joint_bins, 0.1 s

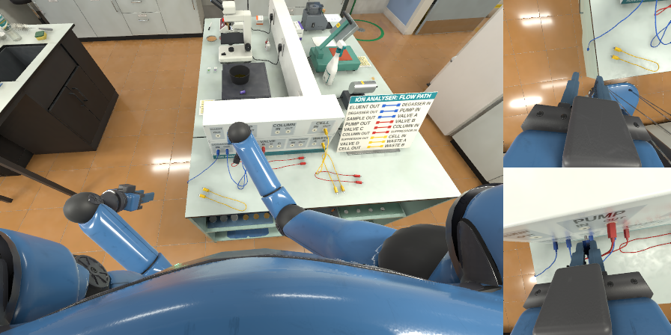R joints -27 22 92 -14 -84 25, 623 5 1008, 54 1 -84, 0 -100 -1, 13. L joints 42 -8 135 27 -108 -47, 381 359 1027, 48 -15 -87, -30 -95 0, 31. Torso joints 761. Base. Camera 97 -5 1670, 50 -4 -87, -8 -100 0

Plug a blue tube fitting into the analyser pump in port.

129 130 124 127 129 127 1 128 128 128 128 128 128 84 128 128 128 128
